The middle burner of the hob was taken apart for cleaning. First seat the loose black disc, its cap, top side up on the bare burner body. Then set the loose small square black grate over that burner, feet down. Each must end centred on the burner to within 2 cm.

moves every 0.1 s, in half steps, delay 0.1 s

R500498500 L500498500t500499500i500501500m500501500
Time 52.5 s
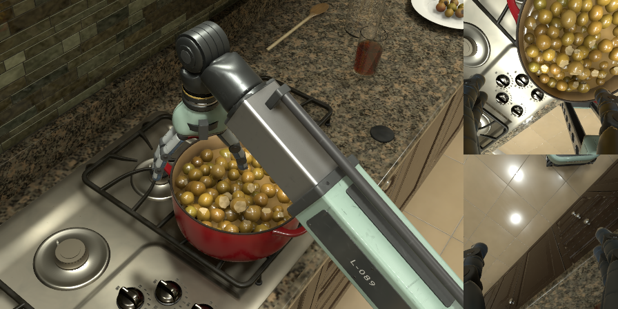C545 R688689480500600500401500486126t500425646i512574647m488574647e685636457 L497678419500600500599500514126t500575645i512426647m488426647e513628404

L510500508t500497501i500502501m500502501
L526502520500502500500t500489504i500508503m500508503
L550506541501506501500t500495500i500505500m500505500
L573510560503508500500i500504499m500504499
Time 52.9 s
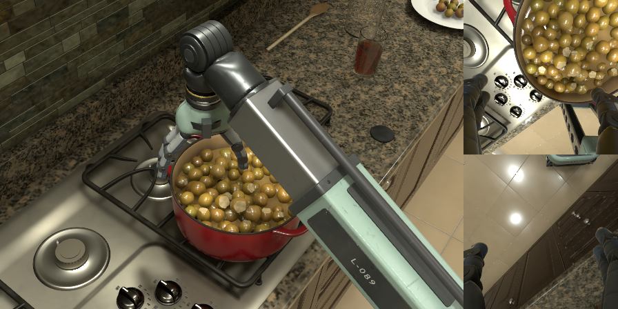C545 R688689480500600500401500486126t500425646i512574647m488574647e685636457 L500679422500600500599500513119t500568648i512432648m488432648e516628406

L593512575504510502500
L606514585506510500500t500498499i500502499m500502499
L610514589506510500500i500504500m500504500
L613516592504510499500t500495500i500506500m500506500
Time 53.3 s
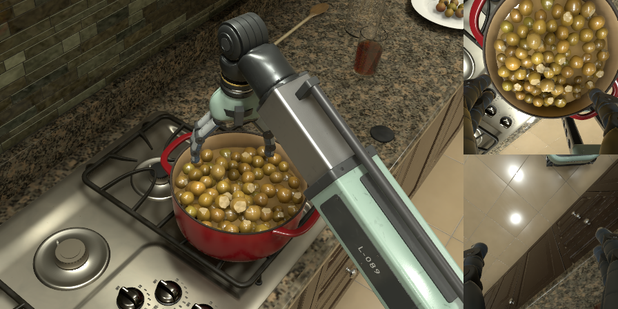C545 R688689480500600500401500486126t500425646i512574647m488574647e685636457 L515681435499600502600501507115t500566646i512435647m488435647e530630415

L613518592504510499500t500491500
L613518592504512499500t500496500i500505500m500505500
L613520589506512500500t500492500i500504500m500504500
L613518589506512500500t500493500i500505500m500505500
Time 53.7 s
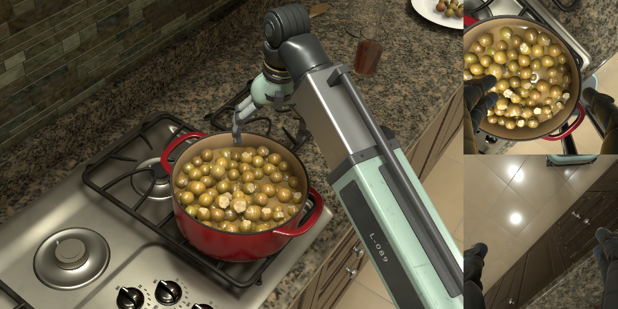C545 R688689480500600500401500486126t500425646i512574647m488574647e685636457 L531684448499600504600501502103t500560646i512440647m488440647e540632424

L613520589506510500500t500493500i500510500m500510500
L613520589504510499500t500494500i500505500m500505500
L613522589504510499500t500494500i500504500m500504500
L613522589504512499500t500494500i500506500m500506500
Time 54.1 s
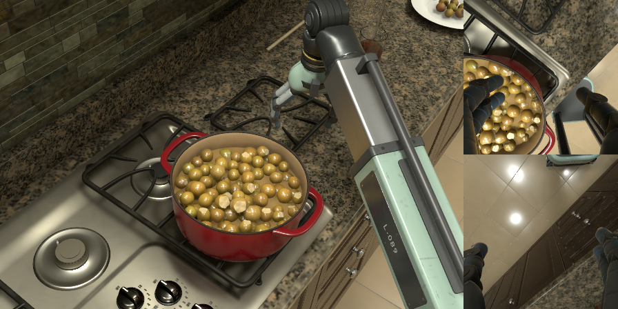C545 R688689480500600500401500486126t500425646i512574647m488574647e685636457 L549688463499600506600501496087t500552646i512448647m488448647e555635436

L612528588506512500500t500494500i500510500m500510500
L610534586506512500500t500494500i500505500m500505500
L608540586506510500500t500494500i500505500m500505500
L606546587504510499500i500505500m500505500
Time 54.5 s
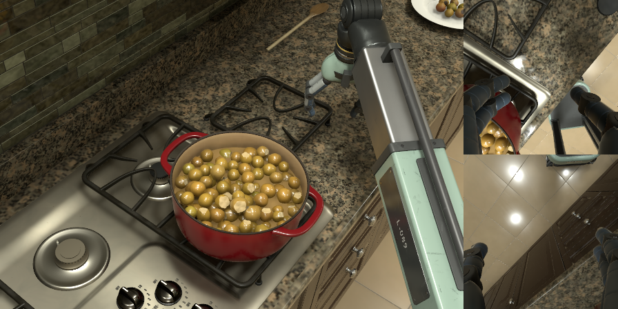C545 R688689480500600500401500486126t500425646i512574647m488574647e685636457 L567693478499600509599502490072t500544646i512455647m488455647e569638448

L605550586504510499500t500499500i500506500m500506500
L603554584504512499500t500499500i500503500m500503500
L602558583507512499500t500491498i500506499m500506499
L601562584507512499500t500499500i500500499m500500499
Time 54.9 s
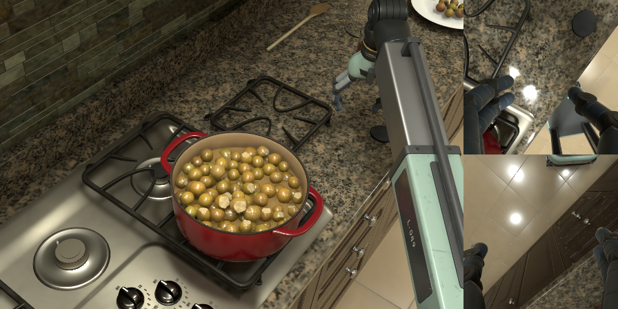C545 R688689480500600500401500486126t500425646i512574647m488574647e685636457 L584701493500599510599502484064t500541646i512460647m488460647e583645460

L599566583506510497500t500501500i500499500m500499500
L597570580504510499500
L590572575504510499500t500502500
L584576569504510499500
